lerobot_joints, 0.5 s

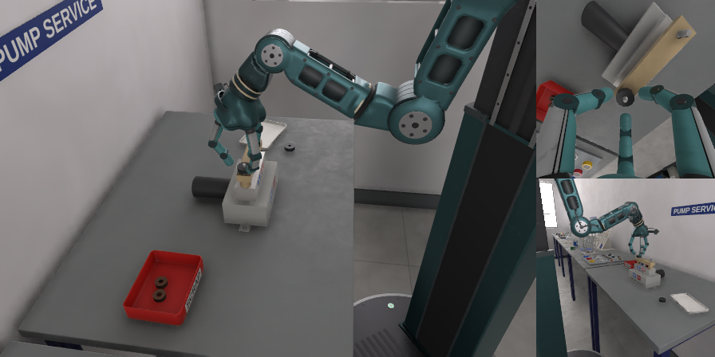R joints 42 7 110 10 -78 166, 384 -250 162, 0 0 -100, -89 45 0, 42, tips 0 -29 152, 26 15 153, -26 15 153. Torso joints 824. Base. Camera 643 434 687, -33 -71 -62, -90 44 -3
{"j1.pos": 42.2, "j2.pos": 6.9, "j3.pos": 110.3, "j4.pos": 10.0, "j5.pos": -78.2, "j6.pos": 166.0, "grip.pos": 29, "thumb_x.pos": 0.0, "thumb_y.pos": -28.8, "thumb_z.pos": 152.2, "index_x.pos": 25.6, "index_y.pos": 14.8, "index_z.pos": 153.0, "middle_x.pos": -25.7, "middle_y.pos": 14.9, "middle_z.pos": 152.5, "t1.pos": 824.5, "forward.pos": 0.0, "left.pos": 0.0, "turn_left.pos": 0.0}

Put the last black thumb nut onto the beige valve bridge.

{"j1.pos": 54.4, "j2.pos": 2.8, "j3.pos": 116.1, "j4.pos": 16.3, "j5.pos": -82.2, "j6.pos": 157.4, "grip.pos": 29, "thumb_x.pos": 0.0, "thumb_y.pos": -28.8, "thumb_z.pos": 151.9, "index_x.pos": 25.4, "index_y.pos": 14.9, "index_z.pos": 153.1, "middle_x.pos": -26.3, "middle_y.pos": 15.1, "middle_z.pos": 151.9, "t1.pos": 824.5, "forward.pos": 0.1, "left.pos": 0.0, "turn_left.pos": 0.0}
